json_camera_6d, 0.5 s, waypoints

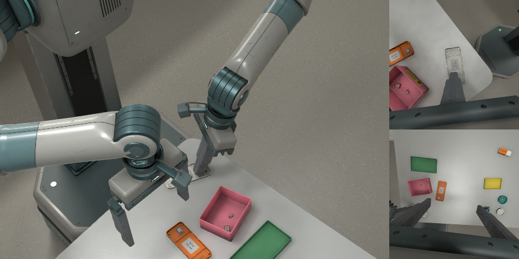R -73 163 1226, 6 62 79, -73 57 -39, 128. L 12 92 1533, -23 69 69, -34 -72 60, 0. Camera 1278, -6 -62 -78
{"right": {"position": [-0.073, 0.163, 1.226], "rotation": [0.685, 0.546, -0.483, -0.726, 0.569, -0.387], "gripper": 0.128}, "left": {"position": [0.012, 0.092, 1.533], "rotation": [-0.911, 0.100, -0.401, -0.344, -0.721, 0.601], "gripper": 0.000}}

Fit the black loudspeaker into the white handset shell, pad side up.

{"right": {"position": [-0.073, 0.163, 1.226], "rotation": [0.685, 0.545, -0.484, -0.726, 0.568, -0.387], "gripper": 0.128}, "left": {"position": [0.011, 0.087, 1.526], "rotation": [-0.911, 0.100, -0.401, -0.344, -0.721, 0.601], "gripper": 0.001}}
